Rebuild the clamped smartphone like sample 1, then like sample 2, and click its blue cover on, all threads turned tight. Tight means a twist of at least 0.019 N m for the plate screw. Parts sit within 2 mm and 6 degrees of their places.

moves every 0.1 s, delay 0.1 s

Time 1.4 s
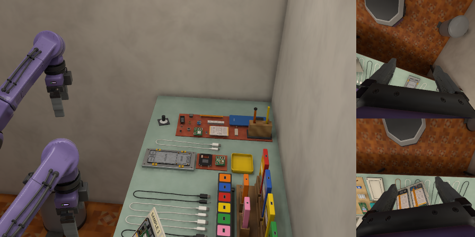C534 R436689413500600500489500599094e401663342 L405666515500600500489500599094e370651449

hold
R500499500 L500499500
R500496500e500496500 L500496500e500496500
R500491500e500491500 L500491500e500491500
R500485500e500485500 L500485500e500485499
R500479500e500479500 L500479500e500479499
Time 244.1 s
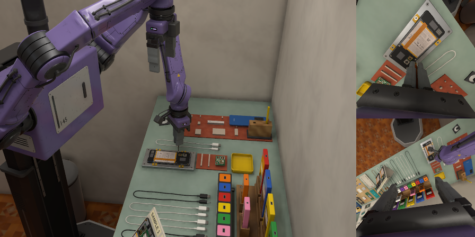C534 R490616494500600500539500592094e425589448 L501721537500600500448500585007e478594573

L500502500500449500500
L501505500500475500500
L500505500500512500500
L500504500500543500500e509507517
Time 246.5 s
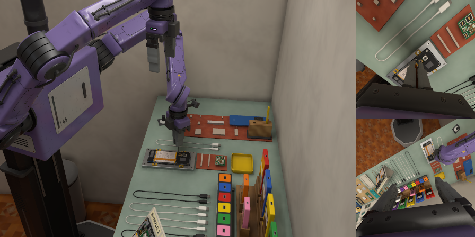C534 R490616494500600500539500592094e425590448 L501722537500600501543500410007e486620605

L501502500500578500500
L501502501500578500500e499517511
L501502501499578500500
L501502501499578500500
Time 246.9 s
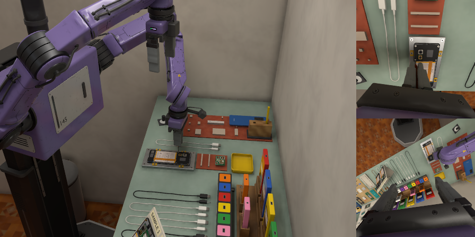C534 R490616494500600500539500592094e425589448 L501722537500600501462501407007e486624607

L501502500500578500500
L501502500500574500500e500513506
L501502500500554500500
L501502500500532500500
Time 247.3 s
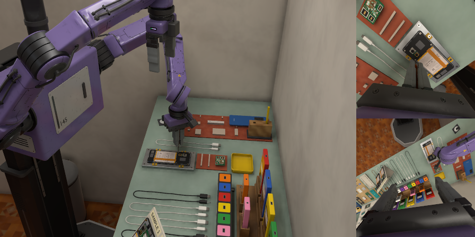C534 R490616494500600500539500592094e425590448 L501722537500600500406500465007e486628610

hold
hold
hold
hold
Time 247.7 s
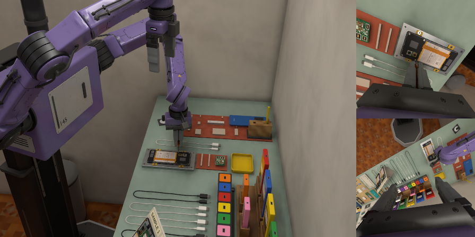C534 R490616494500600500539500592094e425590448 L501722537500600500400500492007e486630611

L501500500
L501497501499497500500
L501497501499478500500
L501497500500455500500
L500498500500436500500e500490496
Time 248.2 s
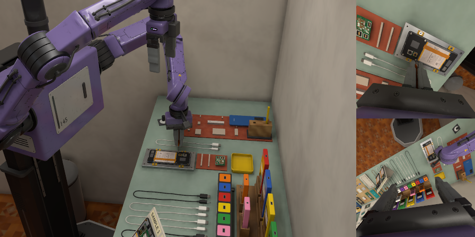C534 R490616494500600500539500592094e425590448 L501721537500600500402500482007e485630611

L500499499501427500500
L499500500500424500500
L500500500500424500500e501488491
L500500500500424500500
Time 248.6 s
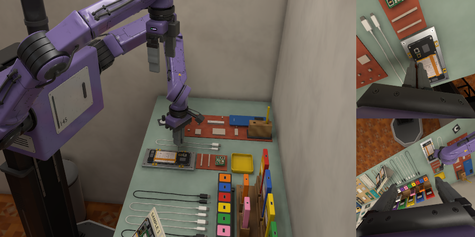C534 R490616494500600500539500592094e425590448 L501721537500600500443500418007e485626609

L500499500500424500500e500487492
L500499499500424500500
L500500500500423500500e500485489
L500500499501423500500
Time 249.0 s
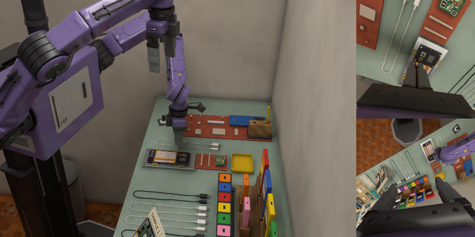C534 R490616494500600500539500592094e425590448 L501721537500600500521500402007e485622607

L500500500500423500500e499482487
L500500500500424500500
L500500500500424500500e498482486
L500500500500424500500
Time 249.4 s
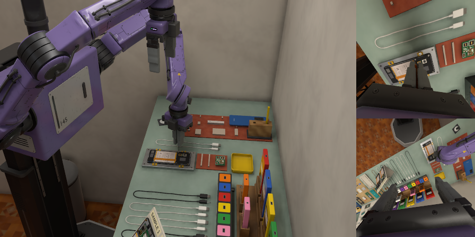C534 R490616494500600500539500592094e425590448 L501721537500600500587500450007e485616603

L500499500500424500500e497479481
L500500500500423500500
L500499500500424500500e496478477
L500500500500423500500
